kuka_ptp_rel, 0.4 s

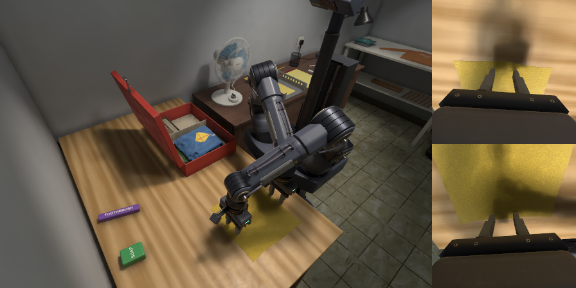R joints -49 57 7 84 -22 58 70, 348 183 37, 0 0 -100, -2 -100 0, 40. L joints -7 46 -2 77 -21 61 15, 564 175 37, -1 0 -100, -3 -100 0, 39. Torso joints 422. Base. Camera 888 473 802, -47 -59 -66, -79 61 2

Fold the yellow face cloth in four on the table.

R: PTP_REL {A1 0.09, A2 0.86, A3 -0.26, A4 0.36, A5 -0.22, A6 -1.23, A7 0.16}
L: PTP_REL {A1 0.22, A2 0.80, A3 -0.14, A4 0.25, A5 -0.11, A6 -1.08, A7 0.11}
